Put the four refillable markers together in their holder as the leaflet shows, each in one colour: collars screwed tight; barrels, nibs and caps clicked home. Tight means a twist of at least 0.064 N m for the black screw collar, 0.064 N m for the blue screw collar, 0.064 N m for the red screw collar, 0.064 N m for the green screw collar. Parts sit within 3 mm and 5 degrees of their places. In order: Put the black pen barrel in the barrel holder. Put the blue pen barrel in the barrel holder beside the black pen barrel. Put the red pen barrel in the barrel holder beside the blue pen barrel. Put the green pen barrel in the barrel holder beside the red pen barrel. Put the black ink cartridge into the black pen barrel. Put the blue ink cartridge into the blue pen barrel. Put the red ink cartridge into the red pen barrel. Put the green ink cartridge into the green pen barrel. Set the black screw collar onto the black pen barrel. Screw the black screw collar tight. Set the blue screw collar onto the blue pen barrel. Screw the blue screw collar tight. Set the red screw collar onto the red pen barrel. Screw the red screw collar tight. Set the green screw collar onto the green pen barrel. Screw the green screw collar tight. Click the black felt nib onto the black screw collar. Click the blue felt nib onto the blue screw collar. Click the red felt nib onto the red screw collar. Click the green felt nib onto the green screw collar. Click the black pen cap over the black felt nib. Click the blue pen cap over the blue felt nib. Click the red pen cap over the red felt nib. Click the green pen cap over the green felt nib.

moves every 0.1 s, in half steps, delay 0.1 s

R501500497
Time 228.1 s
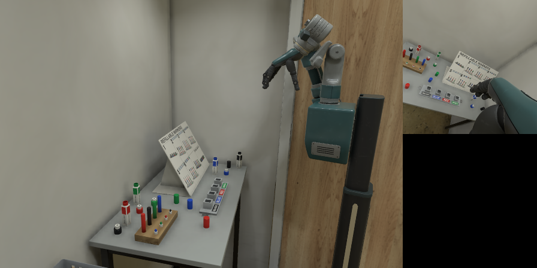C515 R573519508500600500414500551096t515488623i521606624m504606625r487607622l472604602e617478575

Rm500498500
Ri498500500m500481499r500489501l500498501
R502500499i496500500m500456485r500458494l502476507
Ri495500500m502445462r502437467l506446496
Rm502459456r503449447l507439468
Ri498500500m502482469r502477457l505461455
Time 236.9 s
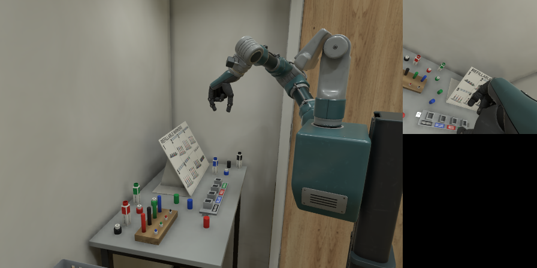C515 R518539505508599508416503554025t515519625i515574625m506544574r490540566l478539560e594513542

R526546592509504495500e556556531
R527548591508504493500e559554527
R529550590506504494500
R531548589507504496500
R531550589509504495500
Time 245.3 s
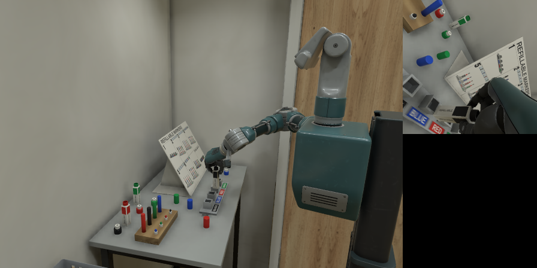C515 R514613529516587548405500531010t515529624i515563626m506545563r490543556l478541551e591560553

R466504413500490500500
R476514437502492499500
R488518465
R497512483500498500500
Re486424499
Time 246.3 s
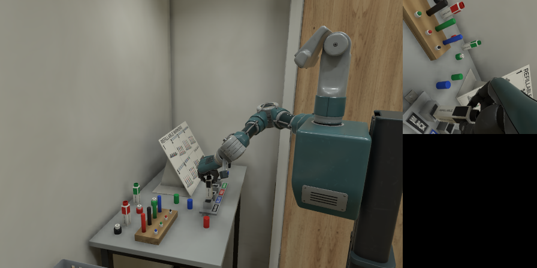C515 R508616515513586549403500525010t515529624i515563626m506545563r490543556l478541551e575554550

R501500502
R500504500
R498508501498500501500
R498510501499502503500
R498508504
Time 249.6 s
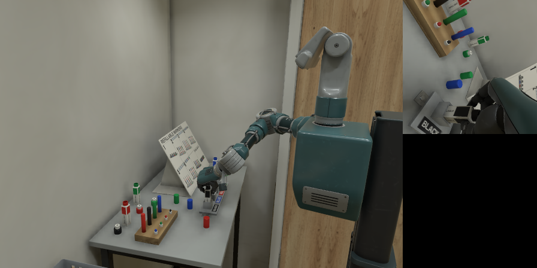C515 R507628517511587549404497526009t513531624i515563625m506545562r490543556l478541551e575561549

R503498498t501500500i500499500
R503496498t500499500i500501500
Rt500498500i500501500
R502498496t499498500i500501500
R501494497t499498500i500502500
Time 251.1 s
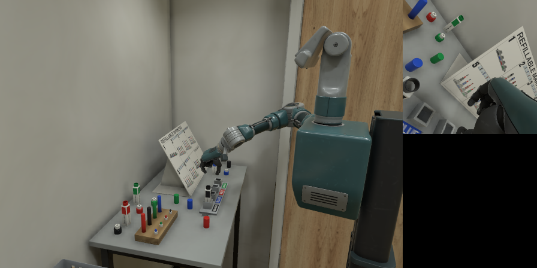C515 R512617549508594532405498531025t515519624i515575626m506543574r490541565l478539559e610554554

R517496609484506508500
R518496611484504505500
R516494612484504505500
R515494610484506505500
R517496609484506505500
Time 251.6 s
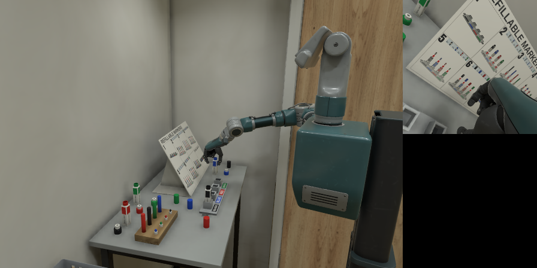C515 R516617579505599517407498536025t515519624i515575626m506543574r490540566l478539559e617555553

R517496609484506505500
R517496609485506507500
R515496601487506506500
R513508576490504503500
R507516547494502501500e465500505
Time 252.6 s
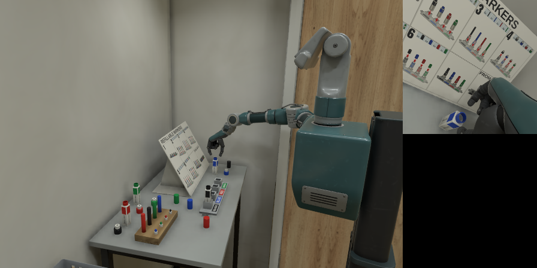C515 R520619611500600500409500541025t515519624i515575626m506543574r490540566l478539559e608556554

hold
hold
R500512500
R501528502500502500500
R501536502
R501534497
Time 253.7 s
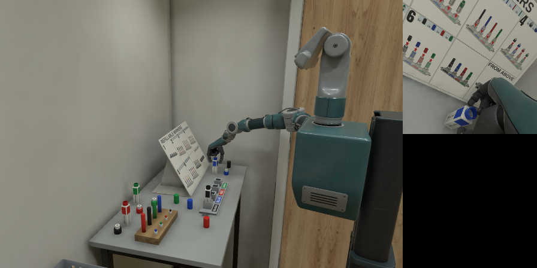C515 R520630612501600500409501542025t515519624i515575626m506543574r490540566l478539559e606560554

hold
hold
hold
R501496495
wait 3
Rt500505500i500494500
hold
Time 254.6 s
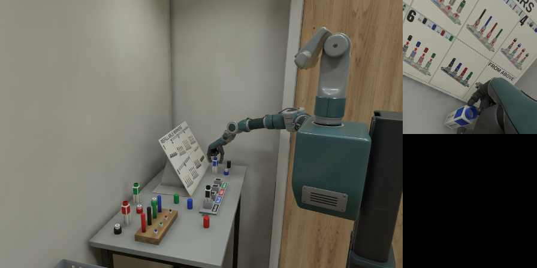C515 R520629611500600500409501542025t515519624i515574626m506543574r490540566l478539559e606560554

Ri500494500
Rt500504500i500494500
Ri500494500
Rt500503500i500494500
Rt500504500i500494500
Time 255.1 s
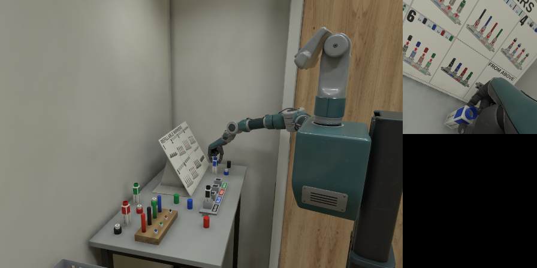C515 R520629611500600500409501542013t515526624i515564626m506543574r490540566l478539559e606560554

Rt500504500i501493500
Rt500503499i501495498
Rt501508498i502491497m500500498r500500498l501500499
Rt501513496i502487495m500500497r500500497l501500497
Ri501488496m500500497
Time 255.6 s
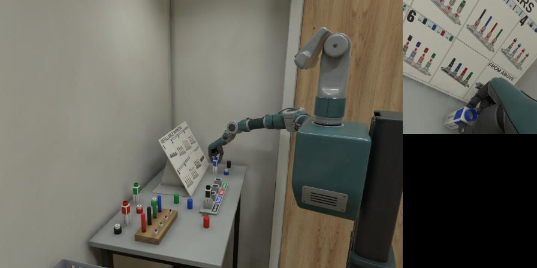C515 R520630611501600500409501542011t515526624i516561626m506543573r490540565l479539559e606560554

R501484495t501514497i501487496m500500497r500500497
R500462493i502487496m500500497r500500497l500500498
R499438479501498502500m500500497l500500498
R496426458m500500497r500500497l500501498
R492434430500496500500
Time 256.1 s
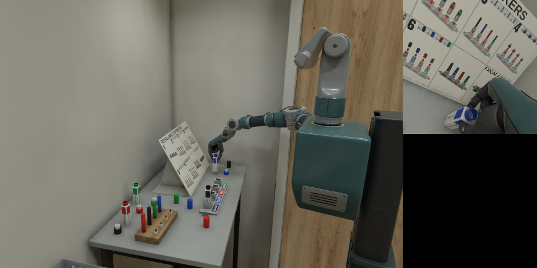C515 R520619608500600500409500541010t515527624i515561626m507544568r490540560l479540554e610556554

R491460407499494498500m500500497r500501497l500501498
R489482394499492498500
R487494391499492498500m500500497l500501498
R487496391500492500500m500501498r499501499l500501498
R489496390498492501500
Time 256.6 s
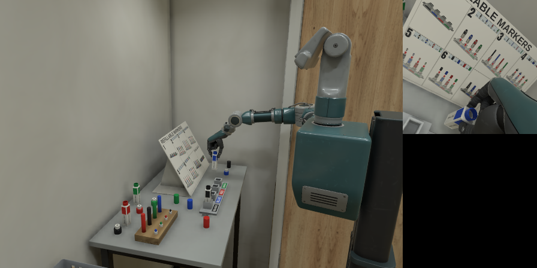C515 R517614582501600501407500536010t515527624i515561626m507544564r490541557l478542552e619555552

R489496390497492499500
R490498391499494498500m500501499r500501499
R488498392499494498500
R487498391499492498500
R488498392499492498500
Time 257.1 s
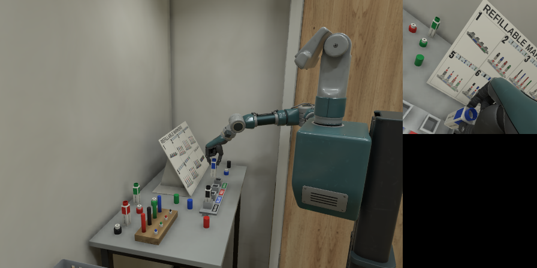C515 R514613554501600500405501530011t515527624i515561626m507545563r490542556l478542551e619555552

R489496394500492500500
R493502411498494501500
R495516438
R497520464500498500500
R498510485500498500500
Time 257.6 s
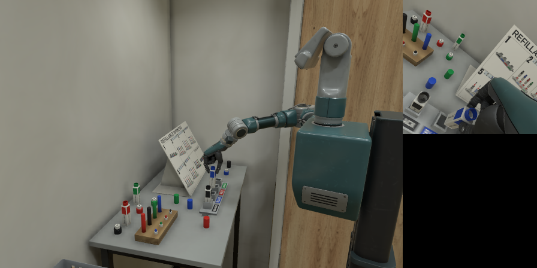C515 R512616536501600500403501526011t515527624i515561626m507545563r490542556l478542551e614556553

hold
R501498497
hold
R501502497
R501504497499500498500
R500508500499502498500
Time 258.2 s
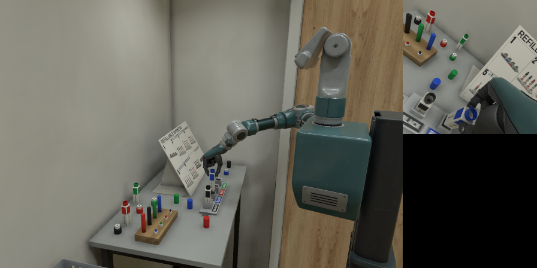C515 R512616535502600499403502525011t515527624i515561626m507545563r490542556l478542551e614556553

R500508500
R499508498500502500500
R499506498500502500500
R500508500
R500508500
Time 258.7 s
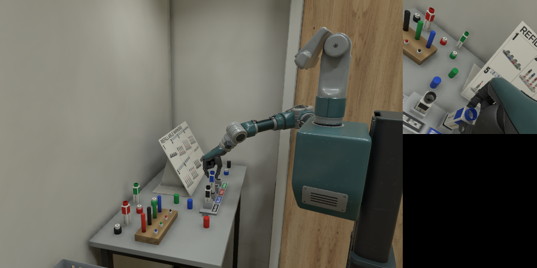C515 R511619536502600499404502527011t515527624i515561626m507545563r490542556l478542551e613557553

R501508497
R501508497
R502508496
R501508497
R501506497
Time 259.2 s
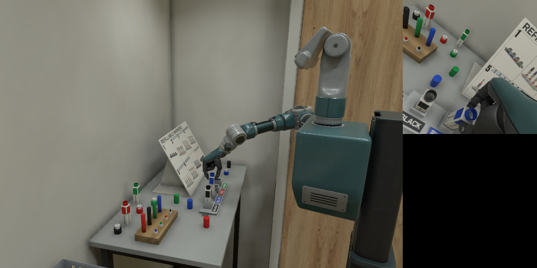C515 R511621536502600499404502527011t515527624i515561626m507545563r490542556l478542551e613558553

hold
hold
hold
R501508497t503521493i504480492m500499501r500501500l500500501
R501520497t504530488i505471487
R501526497t504531488i505471486
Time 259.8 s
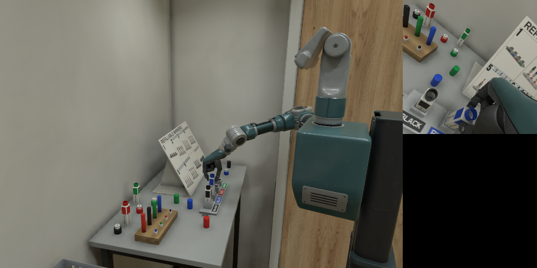C515 R511623536502600499404502527010t516528624i517561626m507545563r490543556l478542551e612559553

R502530496i504470486
R502532496m500501499l501500499
R502532496
R503530498
hold
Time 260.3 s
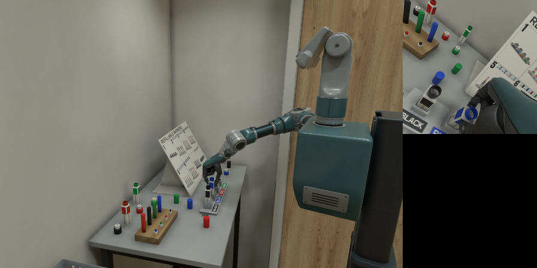C515 R511628536501600499404502527010t515529624i516561625m507545563r490543556l478542551e612560553

hold
hold
R502508496t502516496i503484495
R502502496t501500500i500499500
R501500497t500499500i500501500
Rt500499500i499501500
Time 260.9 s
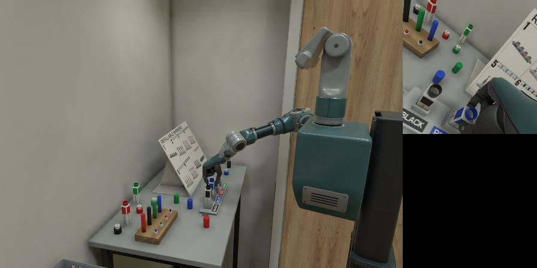C515 R511628536502600499404502527013t515526624i516563626m507545563r490543556l479542551e612560553

Rt500499500i500502500
R502496496t500498500i500502500
R501472497t500492499i500510499m500498503r500499502l500499503
R494450494t500492500i500510500m500499504r500497504
R468448478500502500500t500495500m499499508r500498506l501498506
R437464461502504499500t500499500i500503500m499499507r500499503l500499504e427486507
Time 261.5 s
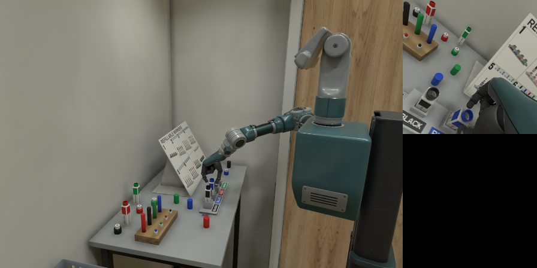C515 R510621535502600499404502527025t515519624i515573626m507544566r490541559l478541553e610558554

R412480448502504499500t500501500m500500506r500500502l500500503
R403490444502504499500m500500504r500500502l500500502
R404496442500504500500
R404498442501504502500r500500502
R404496442502504503500r500500502l500500501
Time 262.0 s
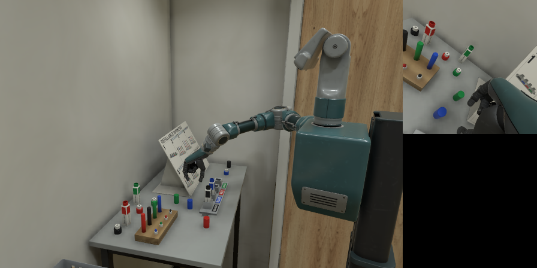C515 R485618521503600499405503531025t515519624i515574625m506543574r490540564l478540558e581558551

R404496442502506503500r500500502e394502464
R404496442r500500502e396500456
R402496443501504502500l501499501e399498449
R402496443501504502500
R404496442501504502500
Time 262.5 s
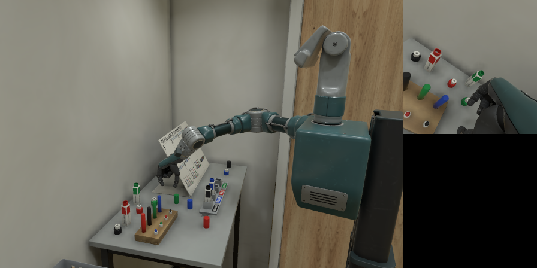C515 R462617507502600499406502534025t515519624i515574625m506543574r490540566l479539559e554558539

R403494440501504502500
R404496442502506503500
R405494443e419504413
R409498447502504503500e429502410
R430508458
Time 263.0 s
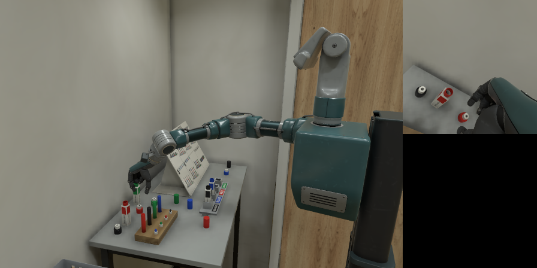C515 R436616492501600500407501538025t515519624i515574625m506543574r490540566l479539560e532560518

R456518473501502502500
R481516488
hold
hold
hold
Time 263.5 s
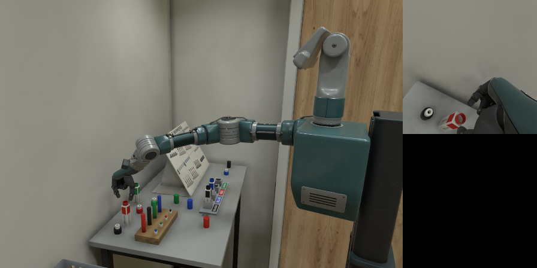C515 R428619488501600500408501539025t515519624i515574625m506543574r490540566l479539560e528562511

hold
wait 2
R500500500
hold
R501500497
hold
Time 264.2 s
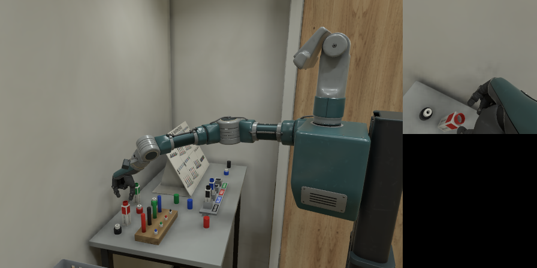C515 R428619488500600500408500539025t515519624i515574625m506543574r490540566l479539560e528562511

hold
R503514498500502500500
R504528500
R504538500
R503536498
R502534496
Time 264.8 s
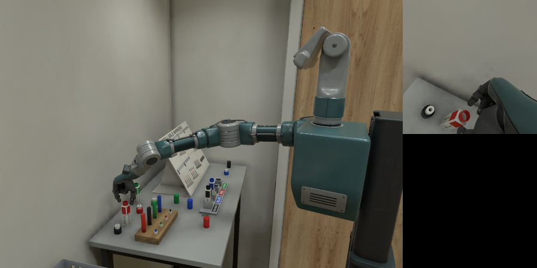C515 R428626488500600500408500540025t515519624i515574625m506543574r490540566l479539560e528566510

R502528496
R502518499
hold
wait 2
Rt500504500i500495500
hold
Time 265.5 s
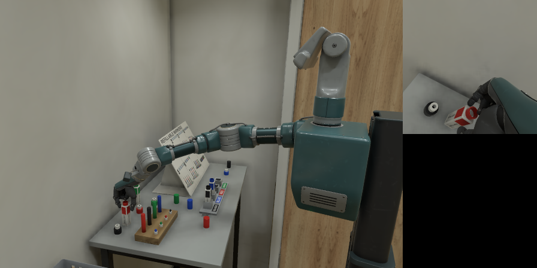C515 R428630488500600500408500540025t515520624i515574625m506543574r490540566l479539560e528568509

Rt500504500i500495500
Rt500504500i500495500
Ri500495500
Rt500503500i500495500
Rt500503500i500495500
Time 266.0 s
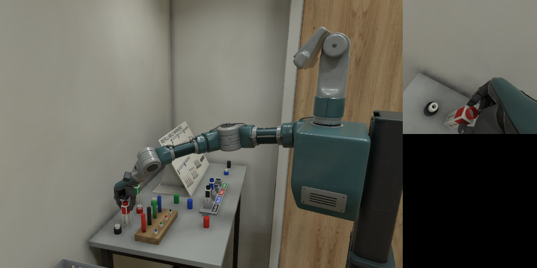C515 R428630488500600500408500540014t515526624i516566626m506543574r490540566l479539560e528568509

Rt500504500i500495500
Rt500504500i500494500
Rt500503499i500496498
Rt500507498i501491497m500500498r500500498l500501498
Rt501513496i502488495m500500497r500500497l500500497
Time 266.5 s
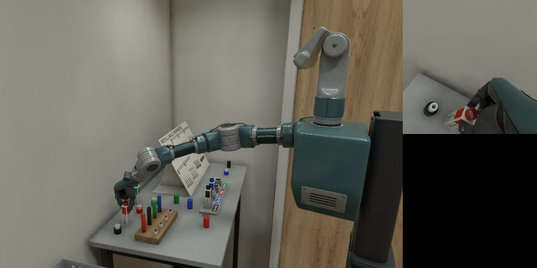C515 R428630488500600500408500540011t515527624i515562625m506544574r490540566l479539559e528568509

R502484496
R503458498t501513497i502488497m500500497r500500497l501500497
R507428503i502488497m500500497r500500497e505456516
R516406511m500500497r500500497l501501498
R534402521m500500497r500500497l500500498
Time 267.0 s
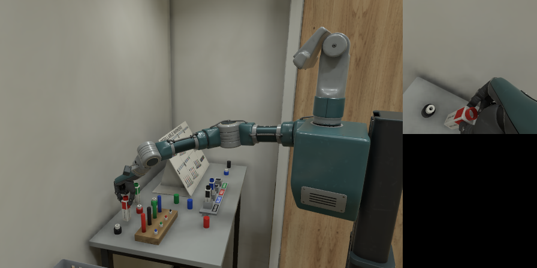C515 R430617489500600500408500540010t515528624i516562626m506544569r490540561l479540555e530560513

R552410536500498500500
R570432549500496500500m500500497r500501497l500500498
R583458560499494498500e569478580
R591484562m500500497l500501498e577488577
R593500565499496498500r499501498e584498573
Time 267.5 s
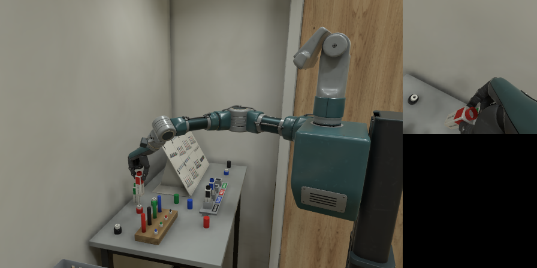C515 R445602501500600500407500537010t515528624i516562626m506544565r491541558l479540552e545552532

R593512565501494497500e590506567
R593514565501494497500m500501499r499501499l500501499e596506561
R592516563499494498500
R592516563
R592516563499496498500
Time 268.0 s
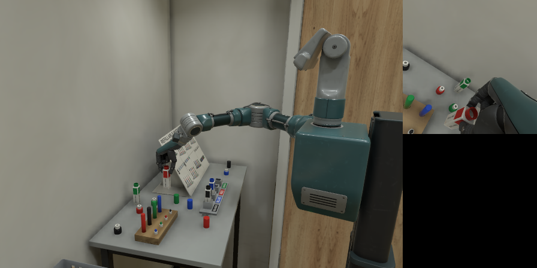C515 R471605520500600500406500533011t515528624i516562626m506545563r490542556l478541551e570554548

R592516563500494500500
R592516563500494500500e609504525
R592514563501496497500e606500517
R591514564501496497500e604502509
R590516563499494498500e607506503
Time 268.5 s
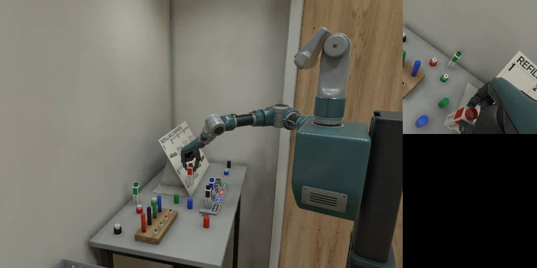C515 R495610538501600500404501529011t515528624i516562626m506545563r490542556l478541551e598556554

R590514563e606502497
R590514563500496500500
R576518552500496500500
R554524535
R529522517
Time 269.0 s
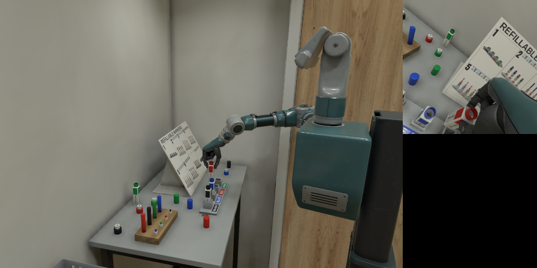C515 R515614553500600500403500525011t515528624i516562626m506545563r490542556l478541551e621557552

R510514505
hold
hold
Rt502512497r500501499
R501500497
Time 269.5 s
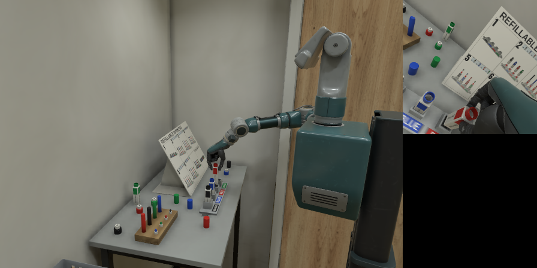C515 R516617554501600500403501525011t515528624i516562626m506545563r490542556l478541551e622557552

R501504497500502500500
R501510497500504500500
R501512497501504502500
R501510497
R501508497
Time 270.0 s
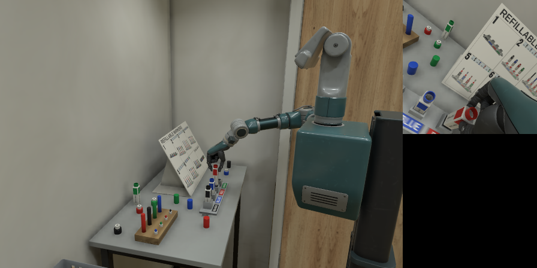C515 R516619554500600500404500527011t515528624i516562626m506545563r490543556l478541551e622558552

R501508497
R501508497
R501508497
R501508497500502500500
R501506497
